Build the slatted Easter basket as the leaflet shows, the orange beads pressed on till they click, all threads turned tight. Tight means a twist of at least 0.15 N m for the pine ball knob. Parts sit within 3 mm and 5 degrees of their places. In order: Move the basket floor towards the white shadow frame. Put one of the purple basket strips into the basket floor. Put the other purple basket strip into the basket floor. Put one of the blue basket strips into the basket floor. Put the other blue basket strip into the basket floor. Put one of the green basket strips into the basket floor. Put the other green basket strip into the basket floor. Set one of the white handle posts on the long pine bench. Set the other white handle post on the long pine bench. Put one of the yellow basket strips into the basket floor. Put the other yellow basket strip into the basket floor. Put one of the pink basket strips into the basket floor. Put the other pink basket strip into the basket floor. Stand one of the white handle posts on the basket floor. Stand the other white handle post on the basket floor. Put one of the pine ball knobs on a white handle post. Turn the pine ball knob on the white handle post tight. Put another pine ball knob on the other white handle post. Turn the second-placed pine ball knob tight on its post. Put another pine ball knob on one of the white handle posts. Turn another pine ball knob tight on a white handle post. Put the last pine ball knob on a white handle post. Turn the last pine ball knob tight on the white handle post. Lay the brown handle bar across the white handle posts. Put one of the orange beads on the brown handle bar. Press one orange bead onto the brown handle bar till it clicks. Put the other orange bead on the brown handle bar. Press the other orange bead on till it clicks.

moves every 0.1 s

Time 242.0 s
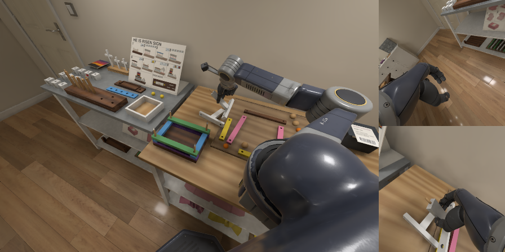C546 R535604396481598509546501589025t515526624i524565626m506566625r490541557l478541552e593559317 L365599243500600500570500428032t515477624i523430625m507430625r490460566l478461559e399604173 E466546

R457504519518497536500e505554487
R458510519517497536500r499501499l500500499e497562487
R458517519516497535500e489566487
R464521516514498531500e482562488
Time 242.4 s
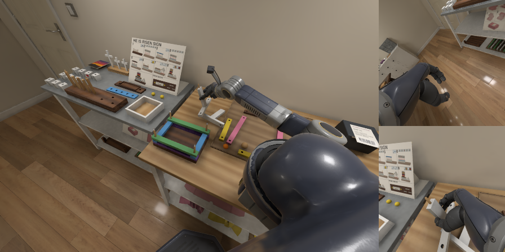C546 R515607406434570528541502591025t515526624i524565626m506566625r490542556l478542551e592585311 L365600243500600500570500428032t515477624i523430625m507430625r490460566l478461559e400605173 E466546

R471522512511498524500
R481519507507499515500
R490513502504499508500
R496507499
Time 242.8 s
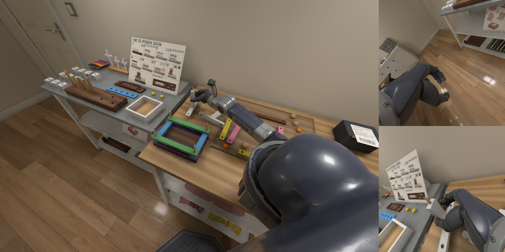C547 R505613410418547533538501592025t515526624i524565626m506566625r490542556l478542551e586600308 L365600243500600500570500428032t515477624i523430625m507430625r490460566l478461559e400605173 E466546

R500503499
hold
hold
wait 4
R500501500499500500500
